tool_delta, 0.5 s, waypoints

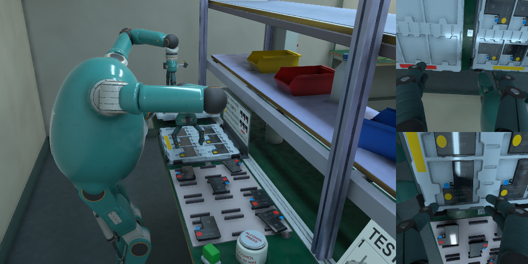R -30 640 1323, 11 99 -3, 97 -10 24, 88, tips 0 -53 145, 12 52 147, -12 51 146. L -127 498 1678, 0 100 1, 23 1 -97, 126, tips 0 75 145, 12 -74 147, -12 -74 147. Base. Camera 709, 1 40 91, 100 -1 0

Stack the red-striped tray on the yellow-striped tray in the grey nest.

R500500500500500500499t500501500i500500500m500500500 L500500500t500500501i500500500m500501500 B498514500
